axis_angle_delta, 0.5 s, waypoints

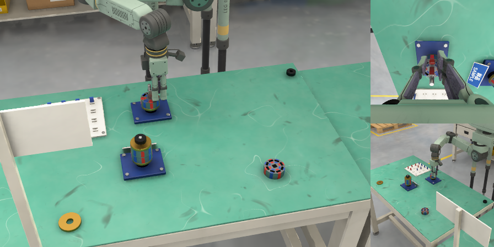R 561 -201 80, 0 0 -100, 100 -1 0, 23. Base. Camera 1831 -388 1088, -73 16 -67, 21 98 0

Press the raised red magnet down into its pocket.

position: 1.6 -0.2 0.4
base: 0.0 0.0 0.0
